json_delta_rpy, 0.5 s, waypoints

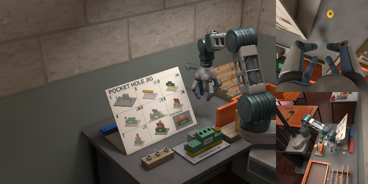R 550 -60 128, -1 0 -100, -46 -89 1, 45, tips 0 -32 157, 33 0 157, 0 32 157, -33 0 157. Base. Camera -401 1237 926, 67 -60 -44, -68 -73 -4

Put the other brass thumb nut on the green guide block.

{"arm": {"position": {"x": 108.1, "y": -15.0, "z": -51.5}, "rotation": {"roll": 0.3, "pitch": -0.4, "yaw": 33.6}, "thumb": {"thumb_x": 0.0, "thumb_y": -0.1, "thumb_z": 0.0}, "index": {"index_x": 0.1, "index_y": 0.0, "index_z": -0.1}, "middle": {"middle_x": 0.0, "middle_y": 0.4, "middle_z": 0.1}, "ring": {"ring_x": -0.2, "ring_y": 0.0, "ring_z": 0.0}}}
